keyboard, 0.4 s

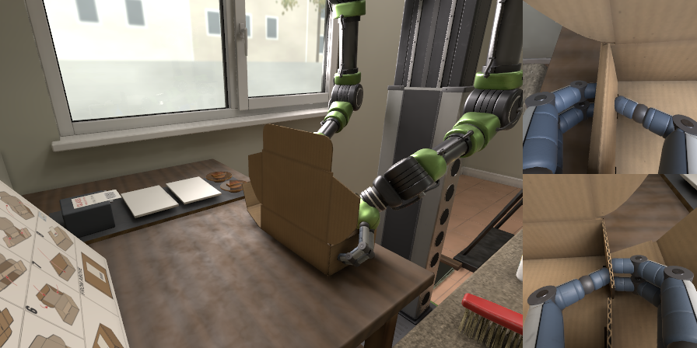R 30 366 718, -72 51 -47, -58 -6 81, 0, tips 0 -6 129, 12 7 129, -12 8 129. L 160 382 507, -52 66 -55, -57 22 79, 3, tips 0 12 125, 12 -10 132, -12 -7 130. Base. Camera 410, -1 34 94, 100 2 0

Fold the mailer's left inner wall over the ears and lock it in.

R> middle 0 1 1 L> a3 r2 k2 j2 x3 thumb 0 1 0 index 0 -1 1
